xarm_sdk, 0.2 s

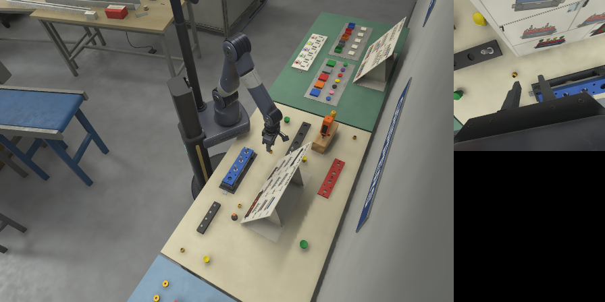R 162 -320 143, -1 0 -100, -79 -61 1, 38. Base. Camera -299 -1101 1356, 17 57 -81, 92 -39 -9
arm.set_servo_cartesian([162.4, -320.2, 143.2, 179.6, 0.6, -52.6])
arm.set_gripper_position(293)
base.move(0.0, 0.0, 0.0)

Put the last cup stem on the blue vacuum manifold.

arm.set_servo_cartesian([218.7, -322.0, 136.0, 180.1, 0.3, -52.6])
base.move(0.0, 0.1, 0.0)
